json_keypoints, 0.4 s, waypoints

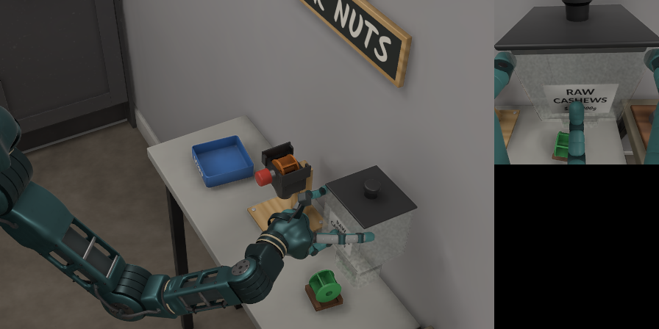R 605 -340 275, 93 -18 -31, -31 -82 -48, 107, tips 0 -81 152, 76 44 150, -15 9 146. Base. Camera -126 -974 1343, 45 57 -69, 78 -62 0
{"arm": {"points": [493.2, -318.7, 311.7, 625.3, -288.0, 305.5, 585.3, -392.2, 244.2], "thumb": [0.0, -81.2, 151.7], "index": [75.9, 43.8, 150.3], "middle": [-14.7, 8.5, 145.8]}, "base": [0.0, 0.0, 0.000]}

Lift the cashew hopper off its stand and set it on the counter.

{"arm": {"points": [494.4, -384.1, 245.1, 624.6, -360.5, 237.4, 589.4, -452.6, 183.0], "thumb": [1.0, -61.2, 155.7], "index": [48.4, 31.5, 157.6], "middle": [-13.7, 12.5, 146.8]}, "base": [0.1, 0.0, 0.000]}
